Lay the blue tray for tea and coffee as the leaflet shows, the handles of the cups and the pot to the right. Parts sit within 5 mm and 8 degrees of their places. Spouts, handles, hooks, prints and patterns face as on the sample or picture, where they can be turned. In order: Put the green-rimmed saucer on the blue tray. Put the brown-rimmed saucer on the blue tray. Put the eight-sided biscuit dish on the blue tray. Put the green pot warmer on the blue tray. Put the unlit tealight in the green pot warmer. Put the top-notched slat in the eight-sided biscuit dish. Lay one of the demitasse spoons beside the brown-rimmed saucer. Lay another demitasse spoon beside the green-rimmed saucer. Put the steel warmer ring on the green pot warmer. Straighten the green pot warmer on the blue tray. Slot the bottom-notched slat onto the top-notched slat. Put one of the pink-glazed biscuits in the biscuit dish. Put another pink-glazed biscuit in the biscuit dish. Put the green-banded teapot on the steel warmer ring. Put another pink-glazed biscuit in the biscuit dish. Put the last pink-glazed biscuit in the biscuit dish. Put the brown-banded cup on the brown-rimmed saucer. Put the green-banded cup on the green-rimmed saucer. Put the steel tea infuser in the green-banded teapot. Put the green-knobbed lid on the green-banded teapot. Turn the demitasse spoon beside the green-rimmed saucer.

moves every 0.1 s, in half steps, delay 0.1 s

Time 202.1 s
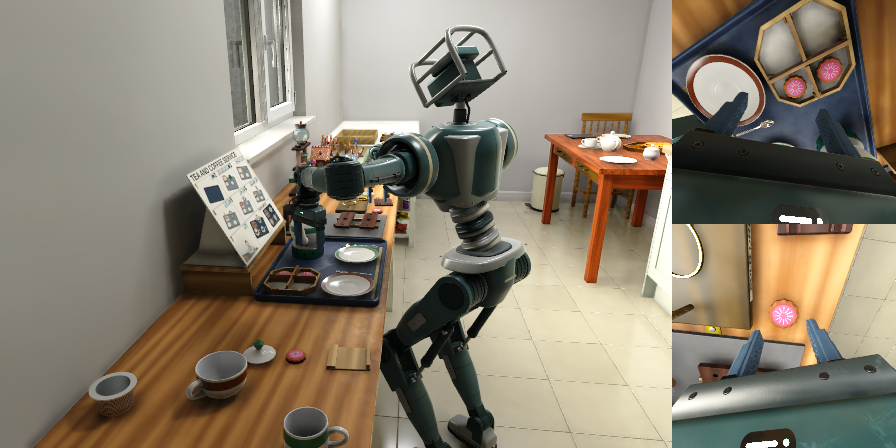C519 R543654772501600499598500519057e609587740 L477635595499600500433500574090e502566526

hold
hold
L500502502
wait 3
R500514502
R500530504500500498500
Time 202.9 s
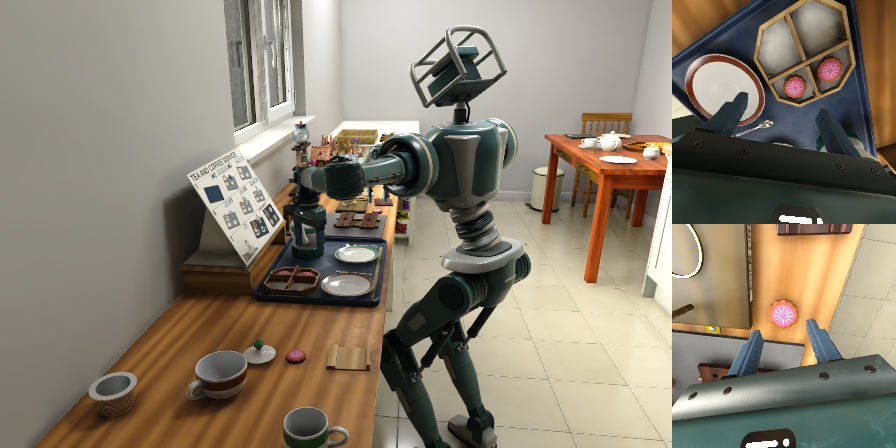C519 R543654772501600500598500519057e610587740 L477636595499600500433500574090e502566526

R500538502
R500536500
R502532502
R500528500
R500522500
